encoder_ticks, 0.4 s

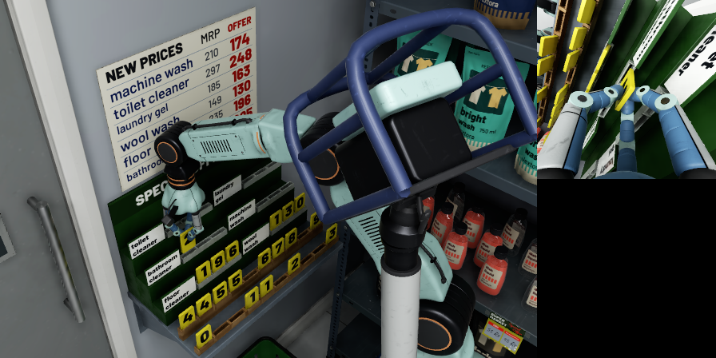R joints -15 26 78 -1 67 16, 529 148 1038, 0 2 -100, 100 -1 0, 2, tips 0 -12 147, 6 5 146, -6 5 146. Torso joints 257. Base. Camera -254 697 1954, 54 -56 -63, -73 -69 0
1874,2342,2941,2033,2807,2230,2,0,-12,147,6,5,146,-6,5,146,257,0,0,2048

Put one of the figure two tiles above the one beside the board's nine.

1875,2344,2948,2035,2793,2228,1,0,4,138,-10,-6,135,10,-6,135,257,0,0,2048
